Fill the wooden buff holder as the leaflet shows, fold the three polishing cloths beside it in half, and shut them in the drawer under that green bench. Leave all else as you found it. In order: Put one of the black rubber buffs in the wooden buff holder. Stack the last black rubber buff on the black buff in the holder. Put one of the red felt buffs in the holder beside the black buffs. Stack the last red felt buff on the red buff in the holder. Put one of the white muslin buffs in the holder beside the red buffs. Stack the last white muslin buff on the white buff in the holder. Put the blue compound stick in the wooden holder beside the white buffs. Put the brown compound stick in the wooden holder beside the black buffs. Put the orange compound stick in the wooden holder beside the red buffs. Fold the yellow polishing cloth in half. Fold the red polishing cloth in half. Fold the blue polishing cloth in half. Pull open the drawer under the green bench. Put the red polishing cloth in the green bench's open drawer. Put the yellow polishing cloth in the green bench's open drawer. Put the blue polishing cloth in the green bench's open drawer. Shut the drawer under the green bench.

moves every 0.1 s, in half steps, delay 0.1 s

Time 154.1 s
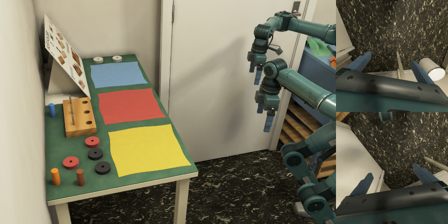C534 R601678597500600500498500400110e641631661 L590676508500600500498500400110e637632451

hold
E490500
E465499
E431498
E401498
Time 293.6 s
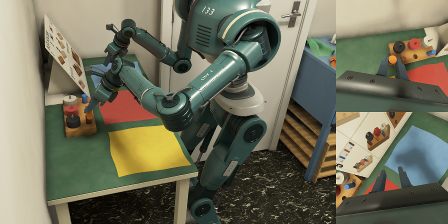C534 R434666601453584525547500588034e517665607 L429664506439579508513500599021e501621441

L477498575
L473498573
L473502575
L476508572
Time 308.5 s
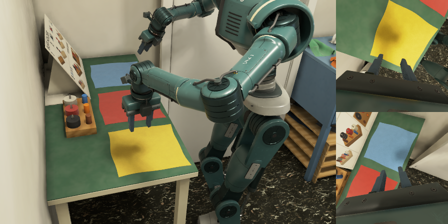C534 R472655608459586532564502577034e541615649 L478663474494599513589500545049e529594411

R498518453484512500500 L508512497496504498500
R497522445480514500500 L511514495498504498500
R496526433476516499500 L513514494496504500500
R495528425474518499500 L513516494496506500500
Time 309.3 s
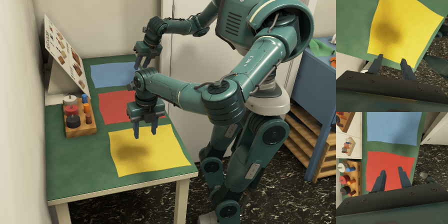C534 R471665581466593510580523555034e535634630 L482669471497600507592500539049e529596411

R493528423472518499500e503542442 L513518495496506500500
R495528423472518499500 L513518494496506498500
R497524421474518499500 L513518494494506497500
R499522421478518497503 L511518495494506497500
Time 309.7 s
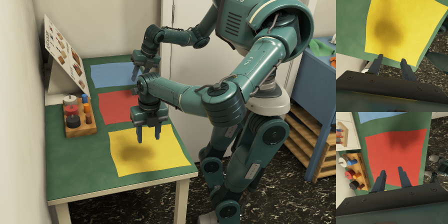C534 R469671564468595496587532537034e536643617 L485673470499600504594500534049e530598411

R503520424489510493500 L511520495496506498500
R507516424497504488503 L511520495496506500500
R511514425504500484500 L508520497496504500500
R513512425506500485503 L506520499
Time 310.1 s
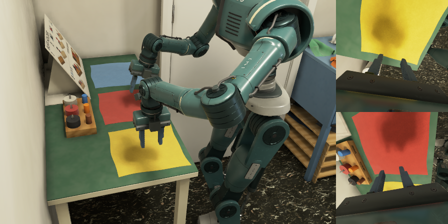C534 R470675547474596492592528528040e531646603 L488677469500600500595500530049e530599412

R513512425506500485500 L504522497
R513512425504500484503 L504522497
R511512427504500484500e479496423 L504522498
R513512427504500484503 L502522500
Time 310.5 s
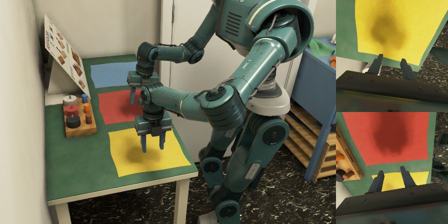C534 R473678531485599495594515529046e526646588 L489682468500600500595500530049e530601412

R515514425506498483500 L500522500
R513516429506498483500 L500522500
R509522443503500488500 L500520500
R507530459501500494500 L500516500
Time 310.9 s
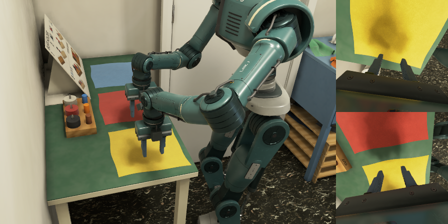C534 R476681516498600500595502530049e522643573 L489687469500600500595500530049e530603413

R505534478 L500512500
R501532494 L500510502
R500524500 L500506502
R500516502500502500500 L500504500
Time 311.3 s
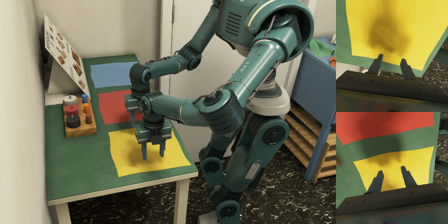C534 R476688512499600500595500530049e522643571 L489689469500600500595500530049e530604414

R500508500
hold
hold
hold
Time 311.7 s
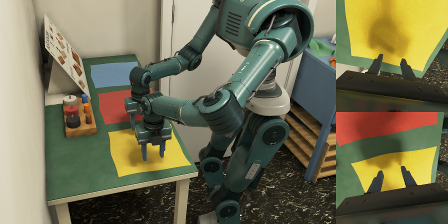C534 R477690512500600500596500530049e523643571 L489690469500600500595500530049e530605414

hold
R500504500 L500502500
R500506502 L500506500
R502510502 L500510500
R502512500 L500512500
R502516500500498498500 L498516500
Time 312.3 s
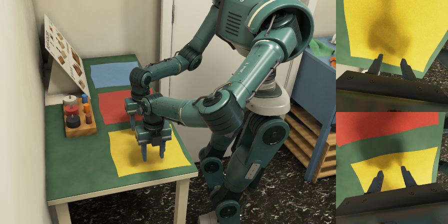C534 R477691512500600500596500530049e523643571 L489691469500600500595500530049e530605414

R502518500 L498518500
R502516500 L498516500
R502512500 L500512500
R500508500 L500508500502500500500
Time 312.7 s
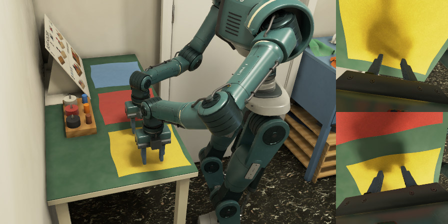C534 R477695512500600500595500530049e523643571 L488695468500600500595500530049e529607415

hold
R500502500
L500502500
hold
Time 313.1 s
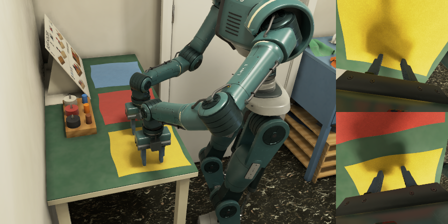C534 R477696512500600500595500530049e523643571 L488695468500600501595500530049e530607415

L500500500
hold
R500504500 L500502500
R500506500 L500504500
R500506500 L500506500
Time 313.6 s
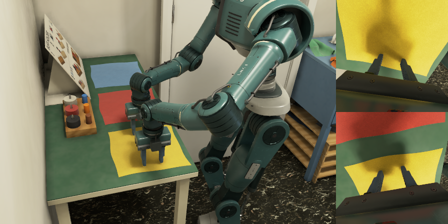C534 R477696512500600500595500530049e524643571 L488696468500600501595500530049e530607415

R500506500 L500506500
R500508500 L500506500
L500506500
L500506500
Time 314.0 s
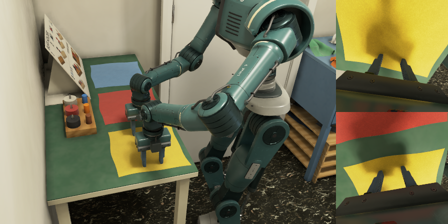C534 R477697512500600500595500530048e524643571 L489697468500600500595500530049e529608416

L500508500
hold
hold
R502508500500500498496 L500506500500500498495
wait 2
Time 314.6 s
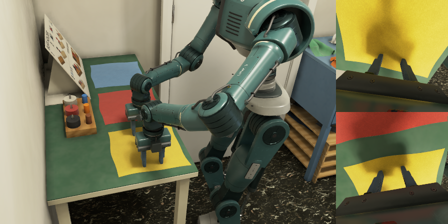C534 R477697512500600500595500530045e524643571 L488697468500600500595500530049e529608416

R502506502
L500504500
hold
R502508502500500498494 L502506500502500500495
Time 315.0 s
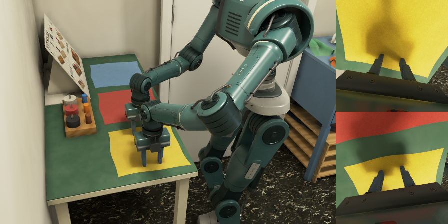C534 R477697512500600500595500530045e524643571 L488697468500600500595500530044e529608416

hold
L504506500500500498500
hold
R502506502500500498495 L502506500500500498494
